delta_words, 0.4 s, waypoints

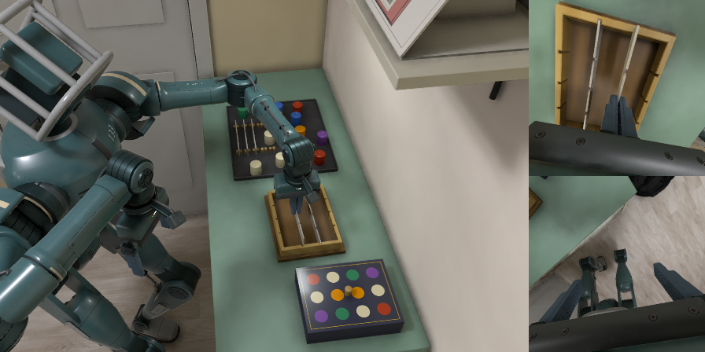R -232 772 566, 0 100 0, -30 0 -95, 110. L 70 974 829, 0 100 1, -99 0 -16, 2. Base. Camera 1865, -1 71 70, 100 1 0

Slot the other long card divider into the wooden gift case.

R right 0 L left 1 down 3 close 2 B500500500
